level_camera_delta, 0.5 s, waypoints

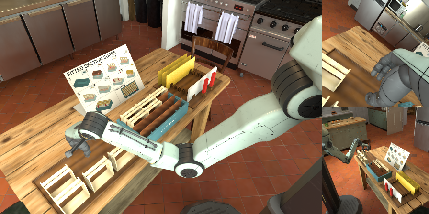R -300 710 487, -1 100 2, -76 -2 65, 44, tips 19 25 149, 31 88 150, 8 88 150, -13 49 79. Base. Camera 871, 2 69 72, 100 -2 0

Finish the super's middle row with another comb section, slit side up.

R422507410500500501501t500500500i500500500m500501500r500500500 B500500500
